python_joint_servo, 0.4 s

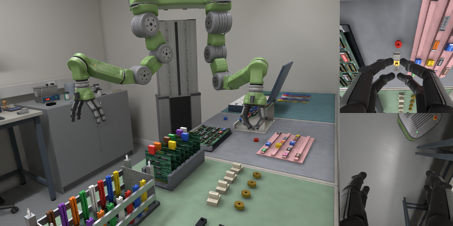R joints 65 -30 74 69 121 147 0, 228 -519 140, 0 0 -100, 57 82 0, 126, tips 18 -74 147, 18 74 147, -18 74 147, -18 -74 147. L joints 5 -14 33 94 140 133 -10, 457 190 81, 14 -15 -98, 76 65 1, 12, tips 18 14 146, 18 -14 146, -18 -10 145, -18 9 144. Torso joints 820. Base. Camera 1348 -353 425, -95 19 -26, 21 98 -6
right.servo_j([1.139, -0.529, 1.287, 1.197, 2.108, 2.559, 0.008])
right.gripper.move(0.126)
right.move_thumb(0.018, -0.074, 0.147)
right.move_index(0.018, 0.074, 0.147)
right.move_middle(-0.018, 0.074, 0.147)
right.move_ring(-0.018, -0.074, 0.147)
left.servo_j([0.088, -0.246, 0.572, 1.643, 2.448, 2.327, -0.180])
left.gripper.move(0.012)
left.move_thumb(0.018, 0.014, 0.146)
left.move_index(0.018, -0.014, 0.146)
left.move_middle(-0.018, -0.010, 0.145)
left.move_ring(-0.018, 0.009, 0.144)
torso.move(0.820)
base.move(0.000, 0.000, 0.000)

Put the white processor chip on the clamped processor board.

left.servo_j([-0.282, -0.257, 0.516, 1.723, 2.435, 2.266, 0.236])
left.gripper.move(0.000)
left.move_thumb(0.018, 0.010, 0.145)
left.move_index(0.018, -0.008, 0.144)
